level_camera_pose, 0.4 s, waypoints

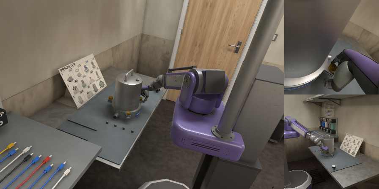R 103 769 1297, -16 98 -14, -65 0 76, 27, tips 15 18 122, 16 83 123, 6 36 87, -9 32 78, -18 33 70. Base. Camera 1555, 7 49 87, 99 -14 0
R526692574484598486435500576027t500500500i500500500m500500500r500500500l500500500 B500500500

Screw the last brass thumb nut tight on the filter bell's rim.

R526692577484598486435500576023t500500501i499493500m500500499r500499499l500500501
